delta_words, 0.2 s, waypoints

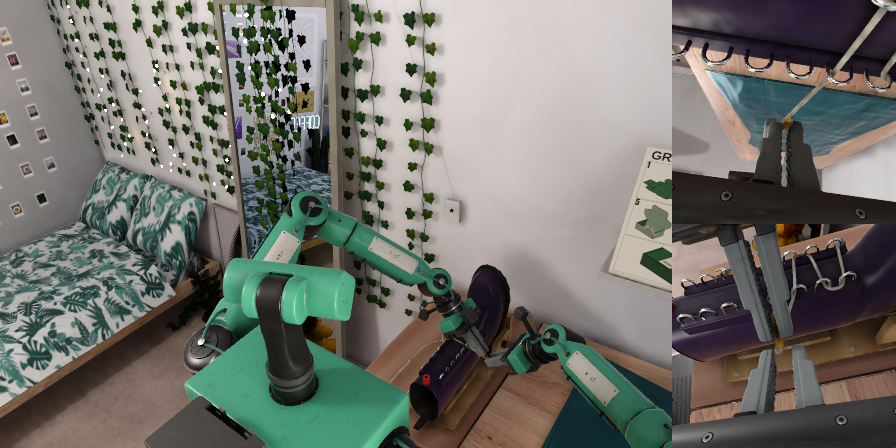R 302 988 937, -57 67 48, 67 5 74, 16. L 277 972 957, 51 75 -43, 66 -1 75, 6. Base. Camera 1903, -5 51 86, 100 10 0

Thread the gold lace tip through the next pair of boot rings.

R left 4 up 4 away 3 tipaway 2 ccw 2 tipright 1 L right 1 up 3 near 1 tipnear 1 ccw 1 tipleft 1 close 6 B500500500
